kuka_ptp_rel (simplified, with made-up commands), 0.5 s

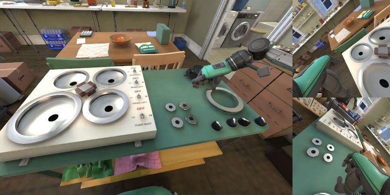R joints 95 80 -80 93 124 -71 -65, 507 -345 872, 3 5 -100, 30 95 5, 20, tips 16 23 106, 17 71 107, 6 44 75, -10 40 66, -21 39 59. L joints 89 82 -47 109 81 -84 25, 517 380 1024, 0 0 -100, -100 0 0, 96, tips 15 12 123, 21 -106 124, 4 -106 125, -13 -107 122, -28 -104 102. Torso joints 156. Base. Head -10 33. Camera 191 -15 1195, 67 -14 -73, -17 -98 4

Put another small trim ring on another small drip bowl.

R: PTP_REL {A1 -3.45, A2 1.08, A3 2.61, A4 -18.51, A5 2.11, A6 -12.13, A7 -18.88}
R: GRIP(19.5)
